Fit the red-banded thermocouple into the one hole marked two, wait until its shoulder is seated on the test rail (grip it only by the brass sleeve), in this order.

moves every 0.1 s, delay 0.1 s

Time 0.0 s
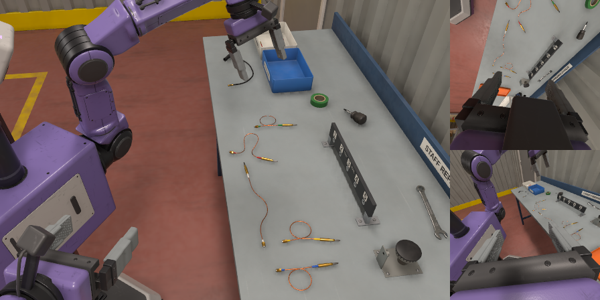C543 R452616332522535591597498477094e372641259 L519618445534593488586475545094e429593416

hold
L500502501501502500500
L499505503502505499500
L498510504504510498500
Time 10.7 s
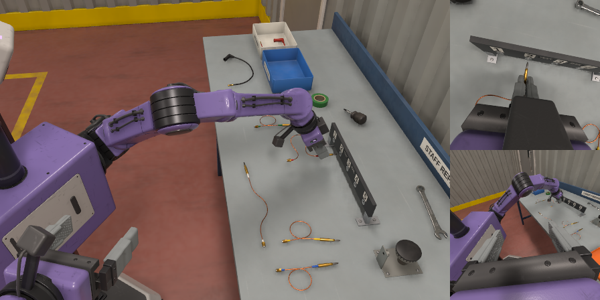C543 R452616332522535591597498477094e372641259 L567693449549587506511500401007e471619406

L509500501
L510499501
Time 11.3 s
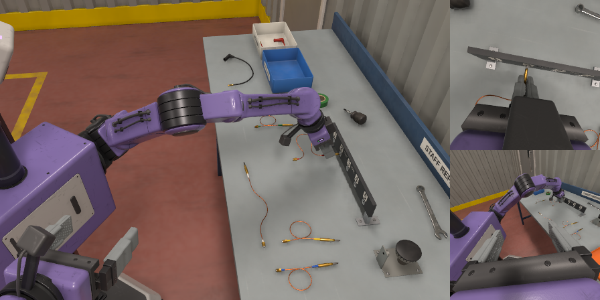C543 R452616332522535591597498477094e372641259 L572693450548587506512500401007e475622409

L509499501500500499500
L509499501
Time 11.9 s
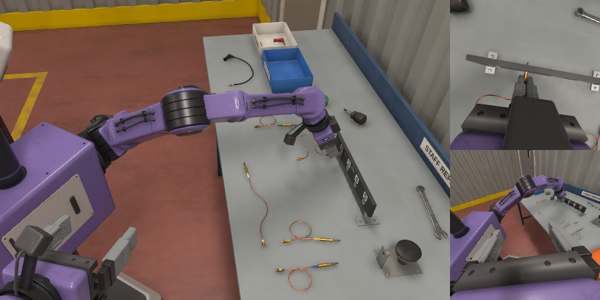C543 R451616332522534591597498477094e372641259 L575693450548588505511500401007e477623410

hold
hold
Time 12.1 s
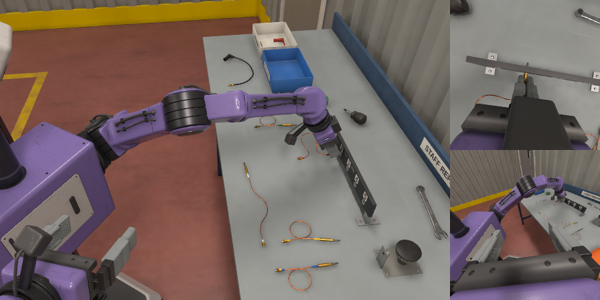C543 R452616332522535591597498477094e372641259 L576693451548588506511500401007e477624411

L502500500
L501500500
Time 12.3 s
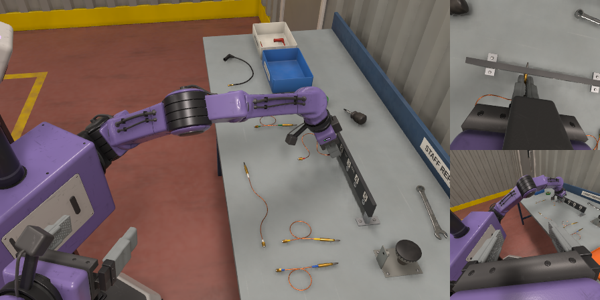C543 R452616332522534591597498477094e372641259 L576693451548588506511500401007e477624411

L499500500
L498500500
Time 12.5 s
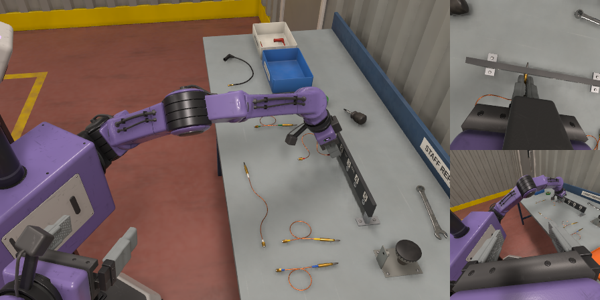C543 R452616332522535591597498477094e372641259 L576693451548587506511500401007e477624411

L498500499500500500500
hold
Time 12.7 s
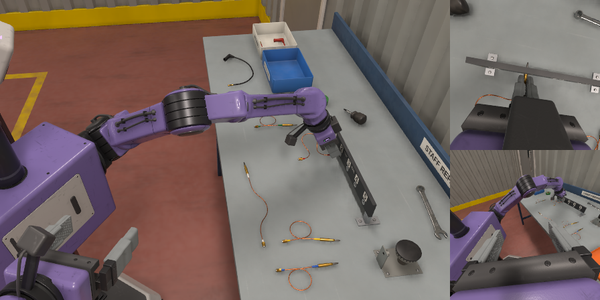C543 R452616332522535591597498477094e372641259 L576693450549587506512500401007e476623410

hold
hold
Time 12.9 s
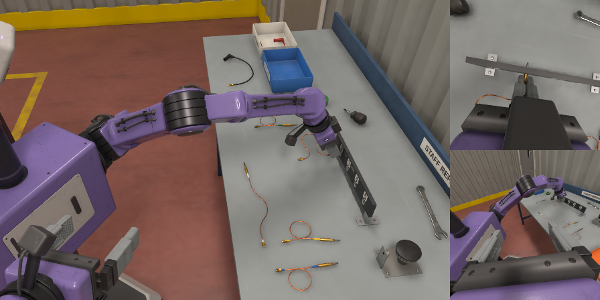C543 R452616332522535591597498477094e372641259 L576693450549587506512500401007e477623410

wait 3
L499500500
L499500500500500501523
hold
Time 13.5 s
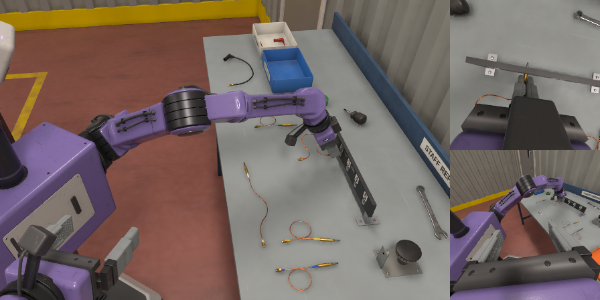C543 R452616332522535591597498477094e372641259 L576693450549587506512500401009e477623410

hold
hold
